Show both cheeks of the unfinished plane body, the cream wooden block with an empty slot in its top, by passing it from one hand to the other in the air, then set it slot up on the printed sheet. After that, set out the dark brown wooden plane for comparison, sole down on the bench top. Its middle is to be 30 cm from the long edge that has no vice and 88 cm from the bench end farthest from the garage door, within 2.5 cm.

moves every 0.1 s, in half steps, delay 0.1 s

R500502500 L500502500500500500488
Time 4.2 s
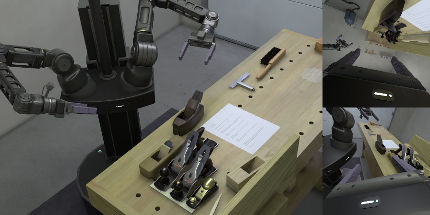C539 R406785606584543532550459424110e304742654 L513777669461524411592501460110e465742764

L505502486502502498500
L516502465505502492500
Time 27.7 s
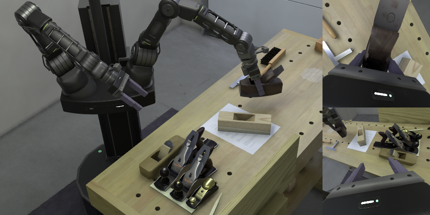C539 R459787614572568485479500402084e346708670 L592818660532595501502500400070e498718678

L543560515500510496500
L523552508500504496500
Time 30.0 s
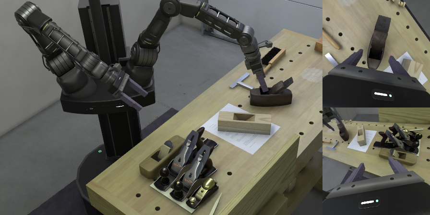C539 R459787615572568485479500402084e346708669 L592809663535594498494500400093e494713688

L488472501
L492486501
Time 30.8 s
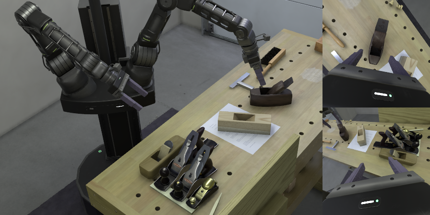C539 R459787615572568485479500402084e346708669 L590802664534594498494500400093e492712695

hold
hold
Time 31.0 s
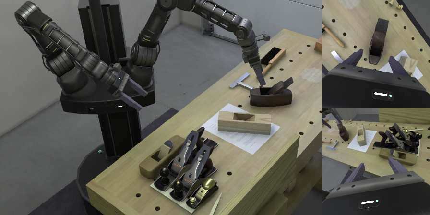C539 R459787615572568485479500402084e346708669 L590802664534594498494500400093e492712695

hold
hold
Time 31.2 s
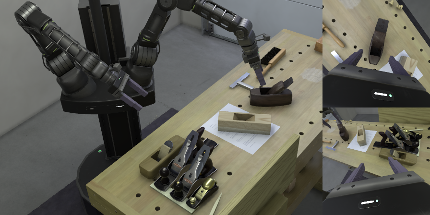C539 R459787615572568485479500402084e346708669 L590802664534594498494500400093e492712695

done
